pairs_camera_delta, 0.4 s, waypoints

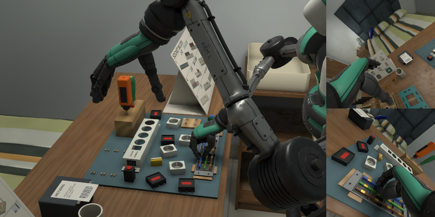R 131 158 1312, -3 88 47, -98 -12 16, 0, tips 14 40 124, 23 55 125, 6 55 125, -10 43 56, -22 42 51. L -63 -27 747, 3 89 46, 98 7 -19, 96, tips 15 12 123, 21 -106 124, 4 -106 125, -13 -107 122, -28 -104 102. Base. Camera 775, -3 -89 -45

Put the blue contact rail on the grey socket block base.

R: position x=-1 y=+2 z=+2 grip=-1 thumb thumb_x=+1 thumb_y=+12 thumb_z=-4 index index_x=-1 index_y=-7 index_z=-2 middle middle_x=+0 middle_y=-6 middle_z=-3 ring ring_x=+0 ring_y=+0 ring_z=+0 little little_x=+0 little_y=+0 little_z=+0 | L: position x=+0 y=+0 z=+0 | base forward=+0 left=+0 turn_left=+0.0
